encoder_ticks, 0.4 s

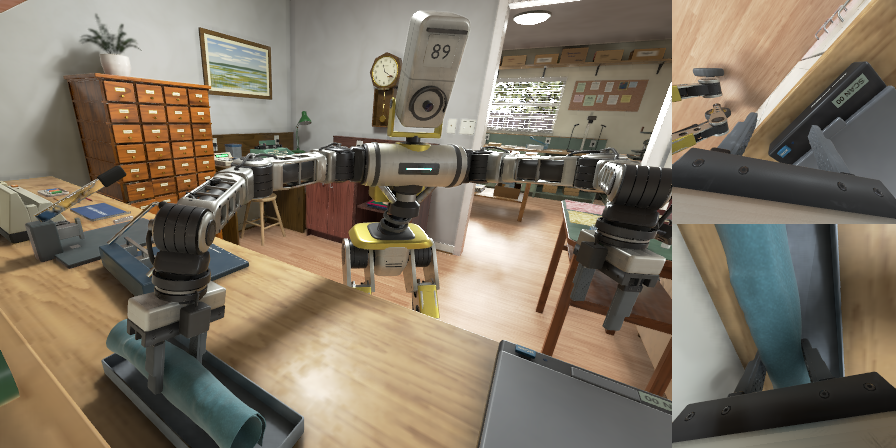R joints 89 49 -92 44 85 -79 -54, 574 -509 873, 15 -13 -98, -74 64 -20, 46. L joints 97 28 -92 70 96 -93 -60, 547 164 932, 0 0 -100, 98 -21 0, 72. Torso joints 337. Base. Camera 933 -337 1224, -93 12 -34, 12 99 4
3066,2609,996,2548,3016,1153,1436,46,3153,2363,997,2843,3135,991,1369,72,337,0,0,2048

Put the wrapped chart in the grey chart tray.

3039,2638,986,2613,3012,1188,1477,43,3151,2364,996,2844,3134,993,1369,72,339,0,0,2048
